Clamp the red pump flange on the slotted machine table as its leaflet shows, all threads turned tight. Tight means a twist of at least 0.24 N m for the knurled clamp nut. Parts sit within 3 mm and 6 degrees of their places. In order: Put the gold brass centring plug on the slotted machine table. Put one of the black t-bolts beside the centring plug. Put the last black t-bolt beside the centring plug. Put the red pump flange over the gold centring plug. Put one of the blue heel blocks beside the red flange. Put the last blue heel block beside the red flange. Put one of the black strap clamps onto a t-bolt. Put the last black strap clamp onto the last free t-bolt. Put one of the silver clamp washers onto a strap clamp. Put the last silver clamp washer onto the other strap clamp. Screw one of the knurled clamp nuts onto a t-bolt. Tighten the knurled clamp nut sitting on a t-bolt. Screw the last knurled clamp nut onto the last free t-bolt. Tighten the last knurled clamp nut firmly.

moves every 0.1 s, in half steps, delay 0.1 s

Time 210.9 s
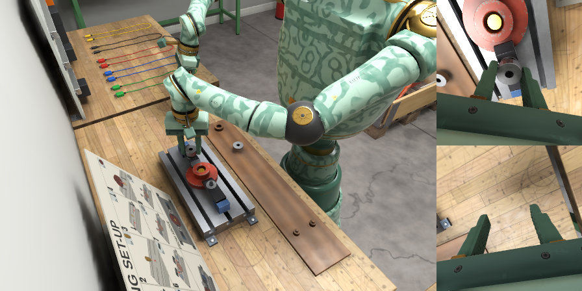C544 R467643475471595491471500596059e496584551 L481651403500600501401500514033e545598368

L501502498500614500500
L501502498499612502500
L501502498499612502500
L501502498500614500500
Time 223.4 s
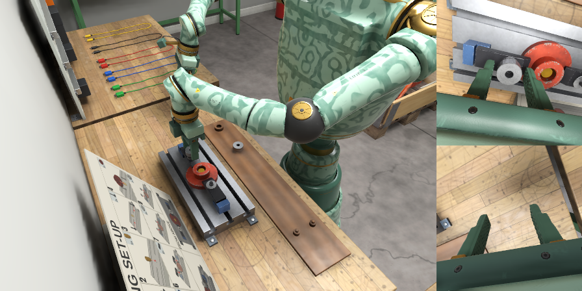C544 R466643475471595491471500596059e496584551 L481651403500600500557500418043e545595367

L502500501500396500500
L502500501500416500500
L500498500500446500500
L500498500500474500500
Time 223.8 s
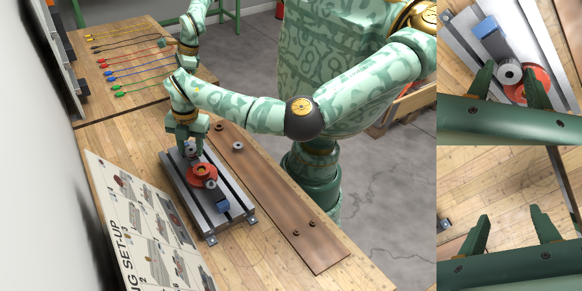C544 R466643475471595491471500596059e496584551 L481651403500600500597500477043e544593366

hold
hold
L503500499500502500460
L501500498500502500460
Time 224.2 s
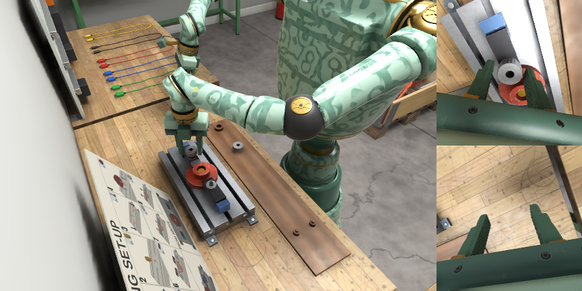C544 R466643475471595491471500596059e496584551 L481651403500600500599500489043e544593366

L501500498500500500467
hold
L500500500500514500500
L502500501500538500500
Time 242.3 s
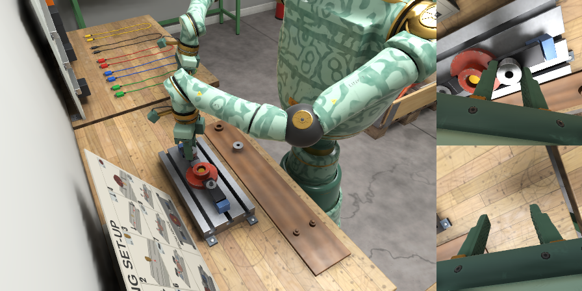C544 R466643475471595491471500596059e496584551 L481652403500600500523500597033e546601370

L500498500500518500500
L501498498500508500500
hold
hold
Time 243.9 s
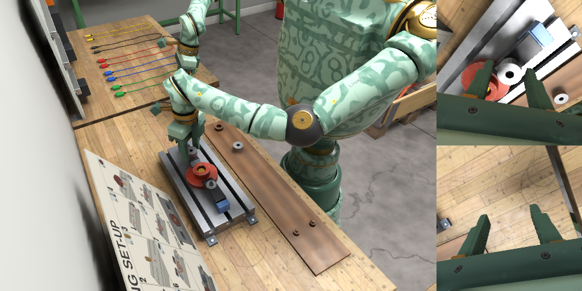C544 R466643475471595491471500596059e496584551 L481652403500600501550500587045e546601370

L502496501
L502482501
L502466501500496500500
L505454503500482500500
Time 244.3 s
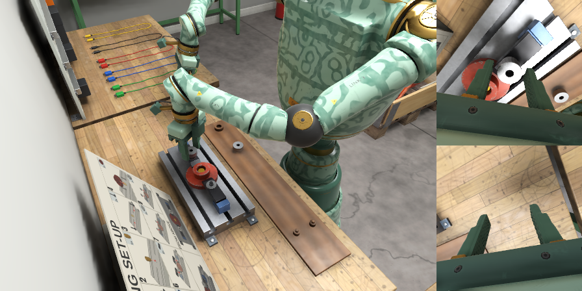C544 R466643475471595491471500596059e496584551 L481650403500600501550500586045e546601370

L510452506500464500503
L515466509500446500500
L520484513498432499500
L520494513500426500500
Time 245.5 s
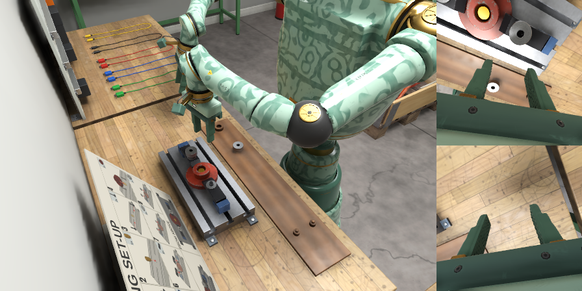C544 R466643475471595491471500596059e496584551 L491640409499600500430499572048e546593361

L522498514500426500500
L523500512500426500500
L521498511500426500500
L520500513501426498500e499488494
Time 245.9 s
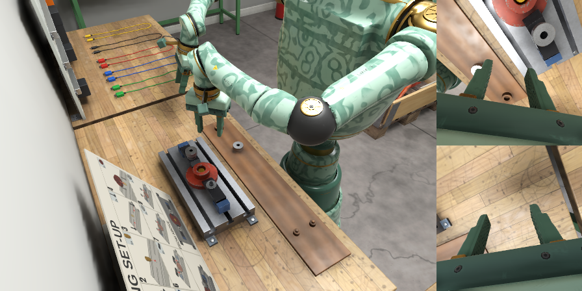C544 R466643475471595491471500596059e496584551 L496640412500600500403499526048e546589359

L520500513501426498500e498486496
L520500513500424500500e498486496
L522500514500424500500
L522502514500426500500
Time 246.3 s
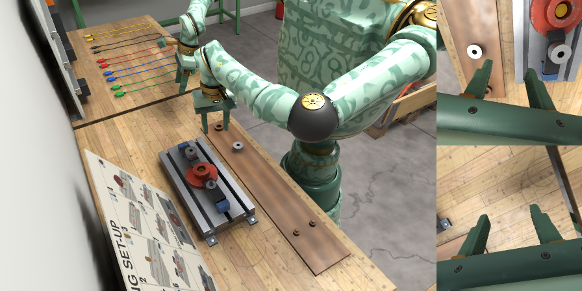C544 R466643475471595491471500596059e496584551 L501640415500600500406500466048e546585357

L520502513501426498500
L520500513501426498500
L521502511500426500500
L521502511500426500500
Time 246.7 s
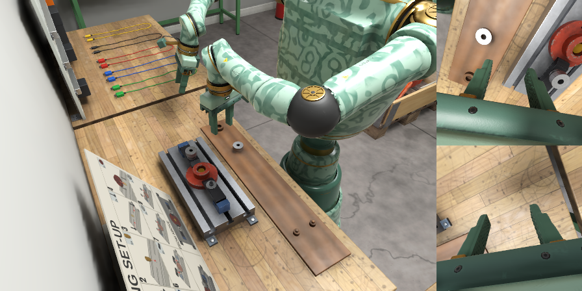C544 R466643475471595491471500596059e496584551 L504641417500600500431501427048e545582357

L520502513500426500500e497486501
L520502513500426500500e496486502
L522504514500424500500e496486502
L522504514501424498500
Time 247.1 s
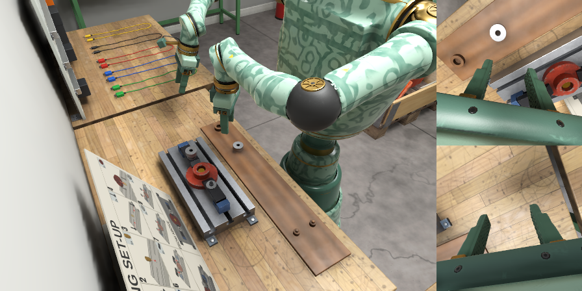C544 R466643475471595491471500596059e496584551 L509642420500600500485500401048e544577357

L522506514501426498500
L520506513500426500500
L520506513500426500500
L520516513500432500500
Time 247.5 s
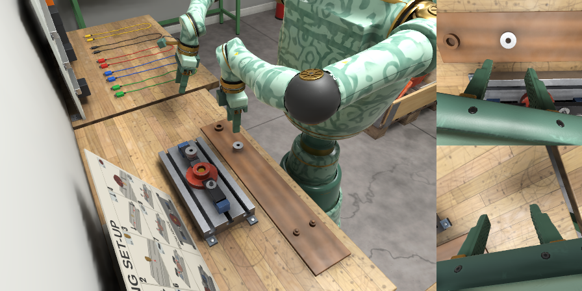C544 R466643475471595491471500596059e496584551 L513643422500600500538500407048e543573358

L517532511500442500500e499512506
L511554505500462500500
L506566501500482500500
L502560501
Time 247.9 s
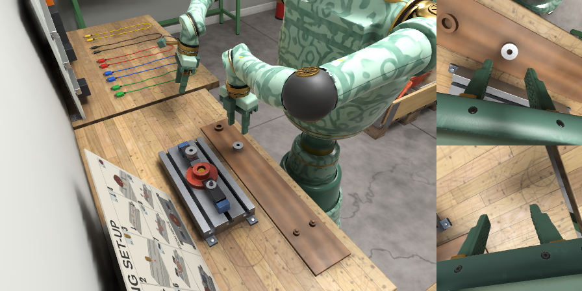C544 R467643475471595491471500596059e496584551 L517651424501600500568500426048e543578359

L502544501
L502522501
hold
hold
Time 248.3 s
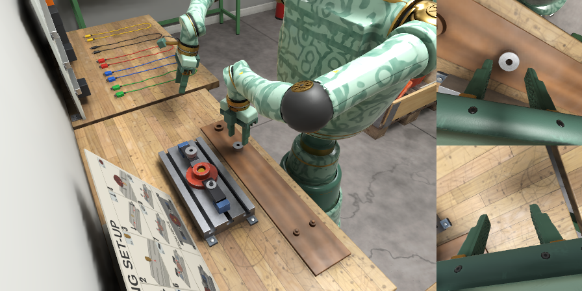C544 R466643475471595491471500596059e496584551 L517659424501600500568500427048e543582360

L500510500
L500522500
L500532500
L500534500
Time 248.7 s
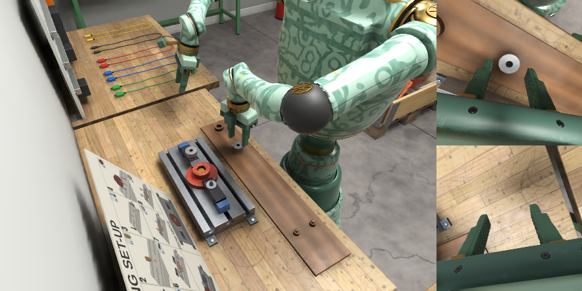C544 R466643475471595491471500596059e496584551 L517661424500600500568500427048e544584361

L502530501
L501522498
L501512498
hold
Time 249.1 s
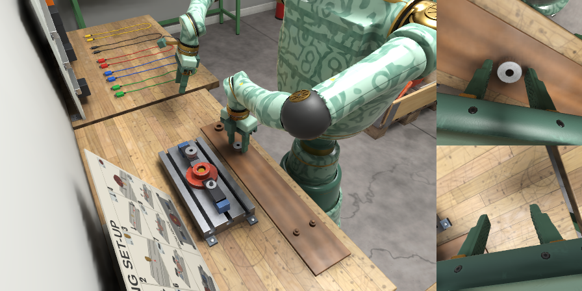C544 R466643475471595491471500596059e496584551 L517668424500600500568500427048e544589362

L500500500
L500500500500500500460
L502500501500500500460
L502498501502500501460
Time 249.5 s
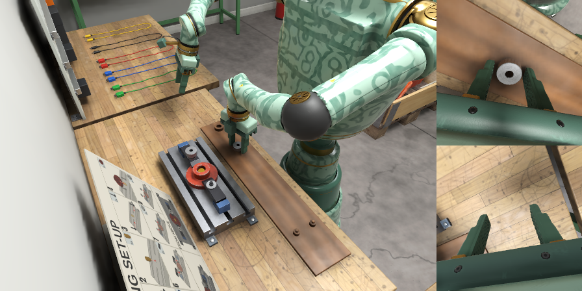C544 R466643475471595491471500596059e496584551 L517668424500600500568500427033e544589362

L502498501500500500490
L500496500500500500490
L500482500500500500490
L500462500
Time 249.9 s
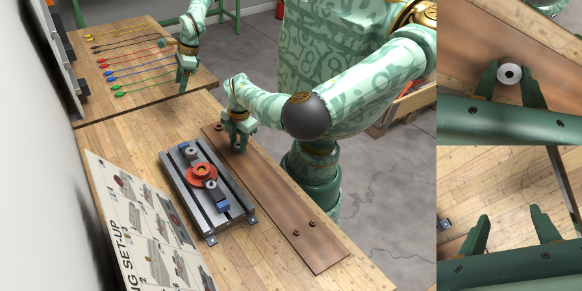C544 R466643475471595491471500596059e496584551 L517668425500600501568500427033e544589362

L501442498
L501428498
L499420494500498500500
L495422485500492500500
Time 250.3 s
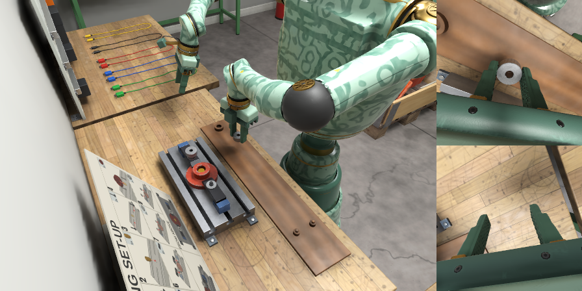C544 R466643475471595491471500596059e496584551 L517655424500600501568500427033e544581359

L485438460500480500500e512458470
L476456433498470499500
L468474419501464498500
L467484413500462500500
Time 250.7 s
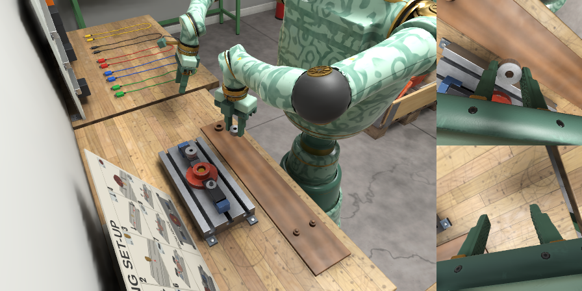C544 R467643475471595491471501596059e496584551 L513644414500600500579500439033e546571353

L467492413500460500500
L468494414500460500500
L467500413500460500500
L467502413498462499500
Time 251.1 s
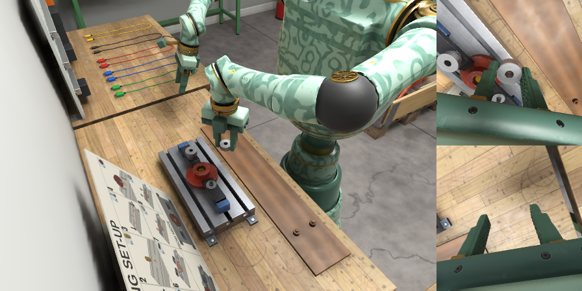C544 R467643475471595491471501596059e496584551 L505642396500600501593500463033e552569344

L468506414497462501500
L468506419499462502500
L476508433499468502500
L482504449500478500500
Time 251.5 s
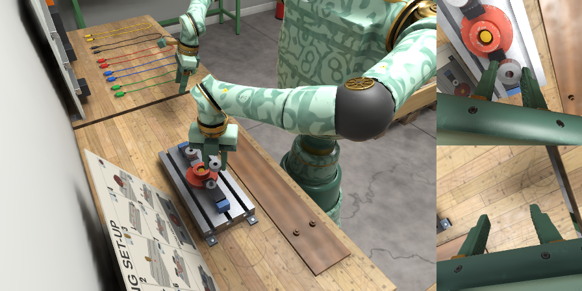C544 R466643475471595491471500596059e496584551 L499644379500600501600500490033e556569340

L488502469500486500500
L492500483500492500500
L497500493
hold
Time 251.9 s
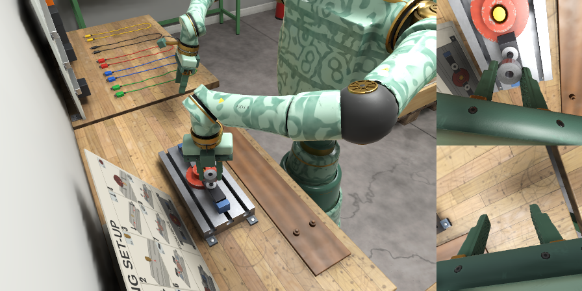C544 R466643475471595491471500596059e496584551 L496645373501600501600499500033e557570339

hold
hold
hold
L502500501
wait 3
L501510510
L500520514
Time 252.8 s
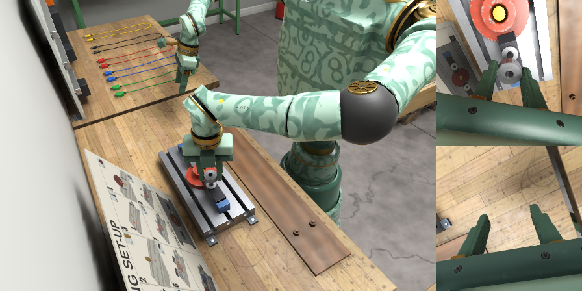C544 R466643475471595491471500596059e496584551 L496645373501600500600499499033e557570339

L500524514
L500518507499500502500
L502516501
L503512499
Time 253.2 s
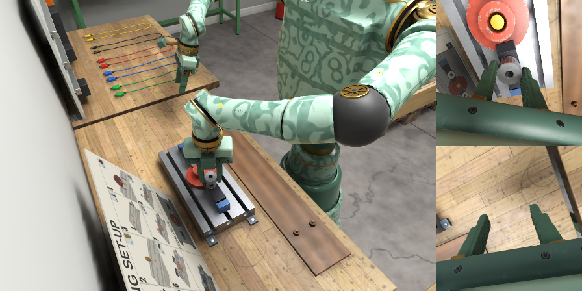C544 R466643475471595491471500596059e496584551 L496650375500600500600500499033e556572340

hold
L500502500
hold
hold
L500502500500524500500
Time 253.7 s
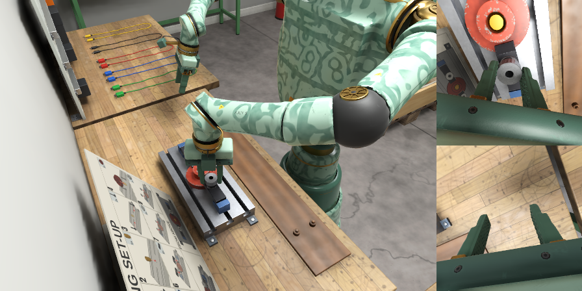C544 R467643475471595491471500596059e496584551 L496651375500600500600500499033e556573340

L500502500500552500500
L500502500500582500500
L500502500500602500500
L500502500500612500500
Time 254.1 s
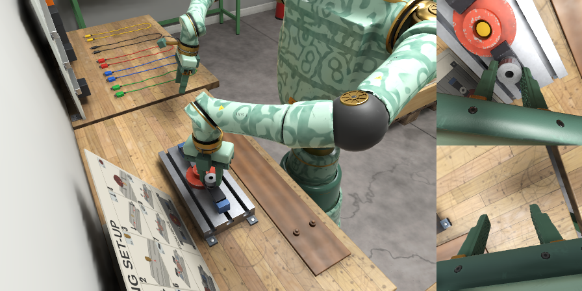C544 R467643475471595491471500596059e496584551 L496651375500600500591500458033e556575340

L500502500500616500500
L499502502500616500500
L499502502502616501500
L499502502502616501500
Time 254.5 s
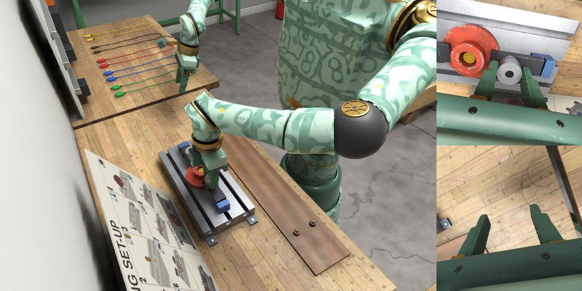C544 R467643475471595491471500596059e496584551 L496651375500600500532500405033e557579340

L501502503502616501500
L501502503500616500500
L501502503500616500500
L501502503500614500500
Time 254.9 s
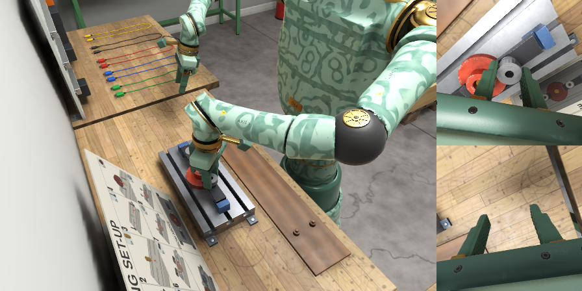C544 R467643475471595491471500596059e496584551 L496651376500600500452500412033e558583340

L502502501502616501500
L502502501502616501500
L502502501500616500500
L502502501500616500500
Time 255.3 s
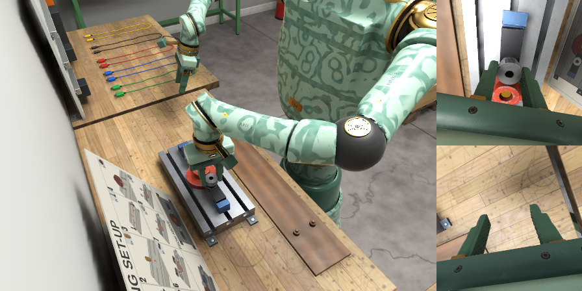C544 R467643475471595491471500596059e496584551 L496651376500600500401500484033e560587341

L502502501500616500500
L502502501500616500500
L500502500500616500500
L500502500500614500500
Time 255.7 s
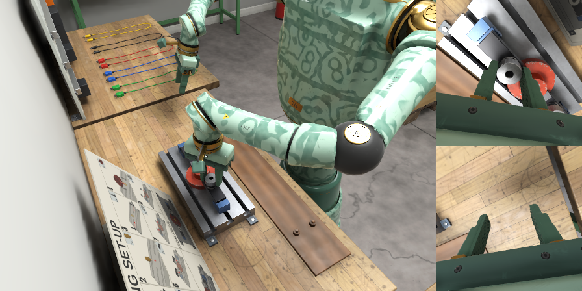C544 R467643475471595491471500596059e496584551 L496651376500600500415500553033e560590341

L500502500500614500500
L500502500500616500500
L500502500500616500500
L500502500500616500500
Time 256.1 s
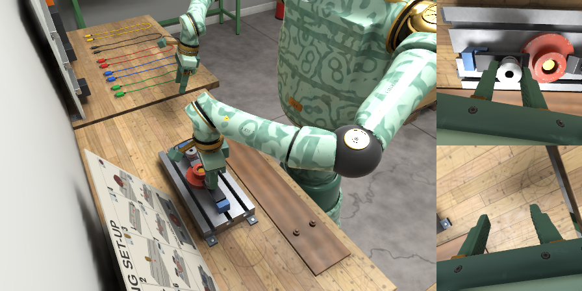C544 R467643475471595491471500596059e496584551 L496651376500600500481500598033e561593342

L500502500500612500500
L500502500500596500500
L500502500502572501500
L500502500502542501500
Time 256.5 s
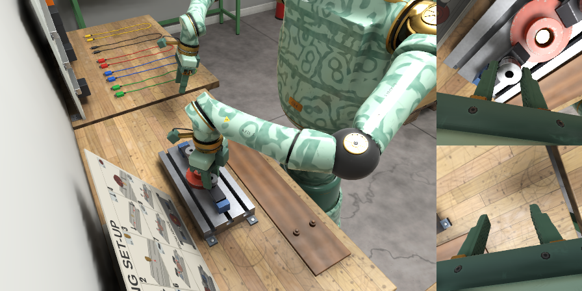C544 R467643475471595491471500596059e496584551 L496651375500600500551500586033e561596343

hold
hold
hold
L500502500500500500510
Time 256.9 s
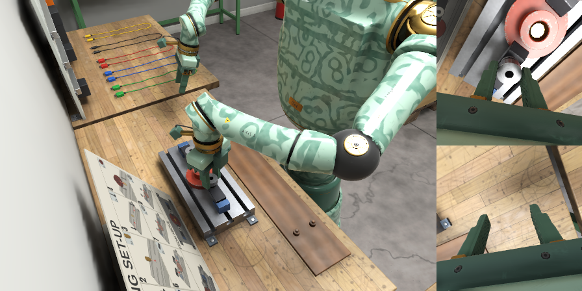C544 R467643475471595491471500596059e496584551 L496651375500600500560500580033e561596343

hold
hold
hold
L502498501499488502500
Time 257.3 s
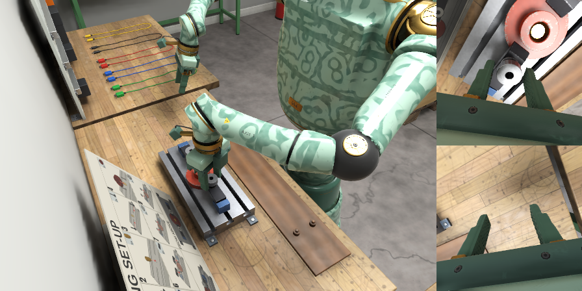C544 R466643475471595491471500596059e496584551 L496651375500600500560500580043e561597343

L502498501500466500500
L500498500500438500500
L500500500500412500500
L500500500500396500500
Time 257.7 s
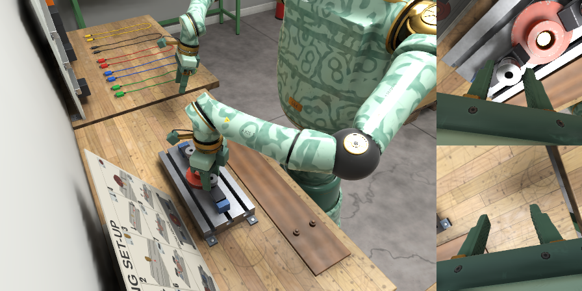C544 R466643475471595491471500596059e496584551 L496651376500600500533500594043e561596343

L500498500500392500500
L503498499500392500500
L502498501500392500500
L500498500500392500500
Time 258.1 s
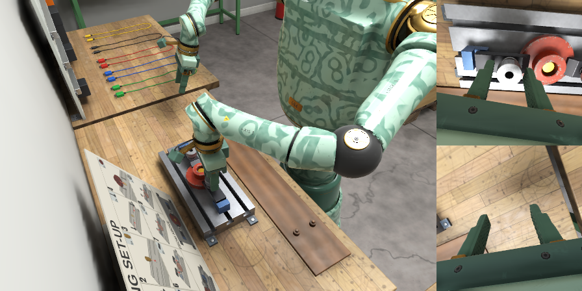C544 R466643475471595491471500596059e496584551 L496651375500600500458500591043e561593342

L500500500500392500500
L500500500500392500500
L502498501500392500500
L502498501500392500500
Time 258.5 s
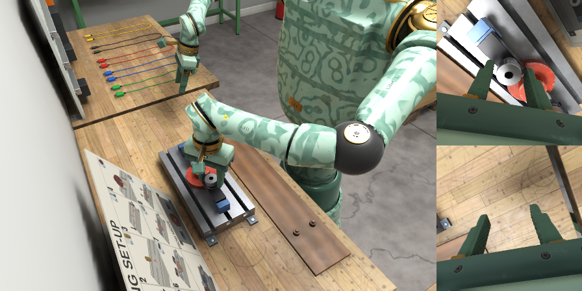C544 R466643475471595491471500596059e496584551 L496651375500600500406500535043e560590341

L500498500500394500500
L500498500500394500500
L502500501500392500500
L502500501500392500500
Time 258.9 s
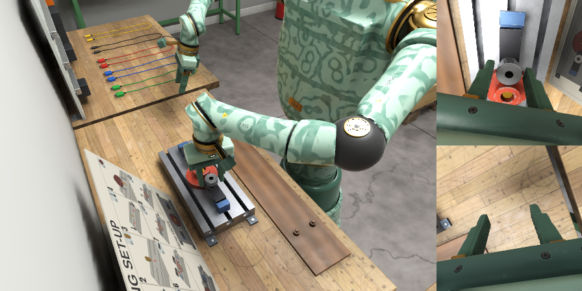C544 R466643475471595491471500596059e496584551 L496651376500600500408500460043e559587341

L500500500500392500500
L500498500500392500500
L500498500502392501500
L502498501500392500500
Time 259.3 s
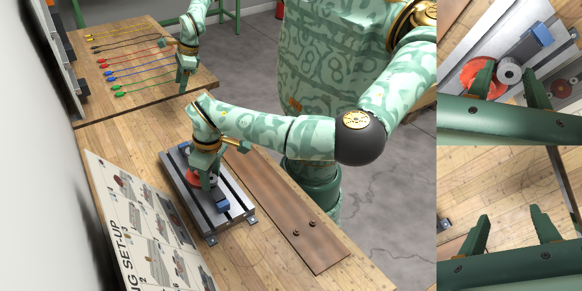C544 R466643475471595491471500596059e496584551 L496651376500600500463500407043e559584340

L502498501500392500500
L502498501500392500500
L500498500502392501500
L500500500502392501500
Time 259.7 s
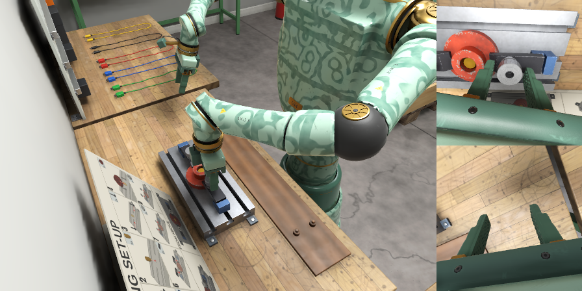C544 R466643475471595491471500596059e496584551 L496651376500600500547500412043e558579340

L500500500500392500500
L502500501500394500500
L500498500500392500500
L501498498500402500500
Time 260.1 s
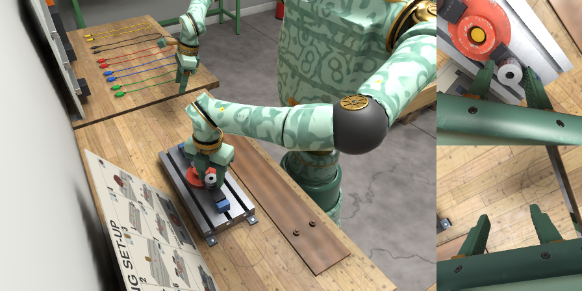C544 R466643475471595491471500596059e496584551 L496651376500600500592500461043e557577340

L501498498500422500500
L502498501500448500500
L502500501500476500500
hold
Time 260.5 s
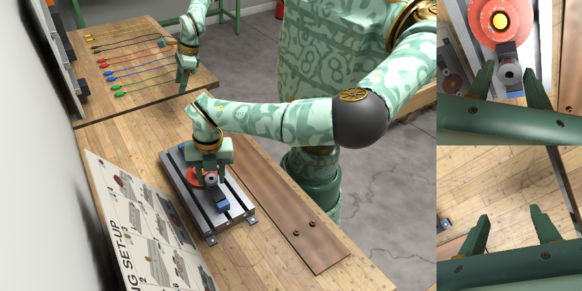C544 R466643475471595491471500596059e496584551 L496651375500600500600500510043e556574341

hold
L500498500500500500460
L500498500500500500460
L500498500500500500467
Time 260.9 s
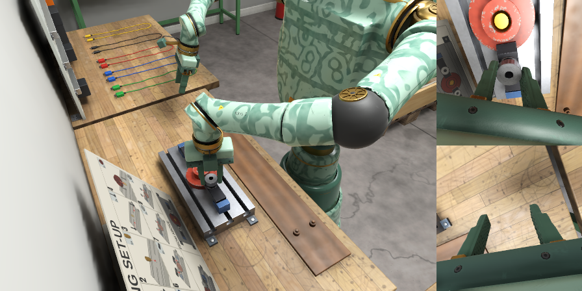C544 R466643475471595491471500596059e496584551 L496651375501600500599499510032e556574341

hold
L500498500502514501500
L502498501502536501500
L502498501500564500500
L501498503500588500500
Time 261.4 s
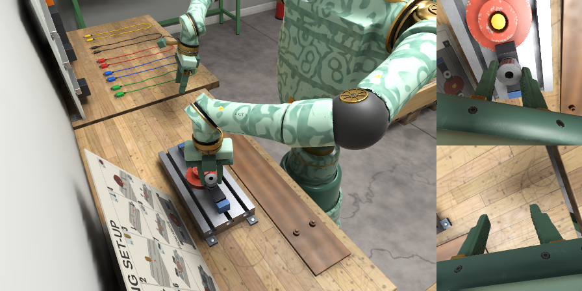C544 R466643475471595491471500596059e496584551 L496651375500600500600500499032e556574340

L500498500500604500500
L500498500500608500500
L500500500500608500500
L500500500500608500500
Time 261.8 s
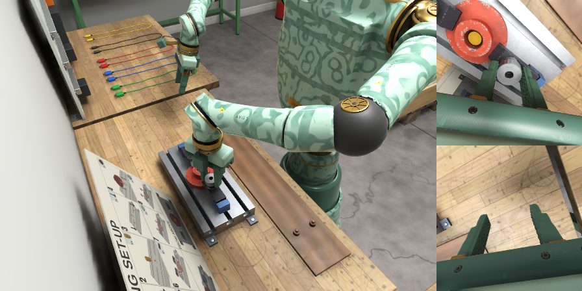C544 R466643475471595491471500596059e496584551 L496651375500600500576500435032e557578340

L502500501500610500500
L502498501502610501500
L502498501500610500500
L500498500500608500500
